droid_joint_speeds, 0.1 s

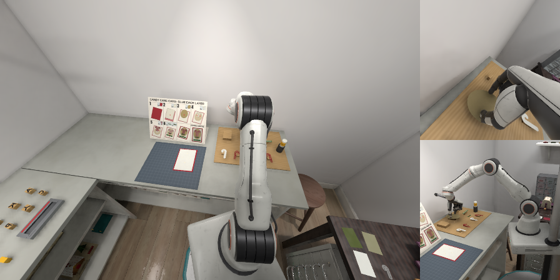R joints 20 43 83 -64 65 99, 660 -350 851, 11 -3 -99, -29 -96 -1, 32, tips 22 30 176, 22 106 178, 9 61 99, -14 57 88, -30 57 79. Torso joints 498. Base. Camera 19 132 1566, 66 -20 -73, -29 -96 0

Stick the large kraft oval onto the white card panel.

[0.00, 0.00, 0.00, 0.00, 0.00, 0.00, 0.82, 0.000, 0.000, 0.000, 0.000, 0.000, 0.000, 0.000, -0.001, -0.014, 0.000, 0.000, 0.000, -0.003, 0.001, -0.012, 0.000, 0.000, 0.000, 0.00]
